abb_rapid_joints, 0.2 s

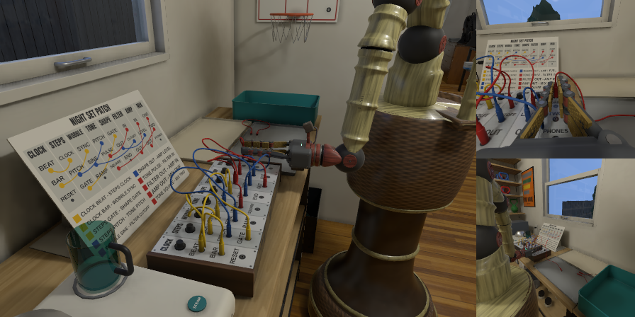R joints -40 12 91 65 -122 83 -11, 592 167 954, 95 -30 0, -30 -95 1, 8. Torso joints 293. Base. Camera 687 1012 1318, -7 -90 -42, -100 8 0
MoveAbsJ [-40.1,12.1,90.8,64.6,-121.6,83.2,-11.0], vmax, fine, tool0;
g_MoveTo 8.0;
Set_torso [292.5];
Set_base [0.0,0.0,0.0];

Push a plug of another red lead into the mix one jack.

g_MoveTo 0.0;
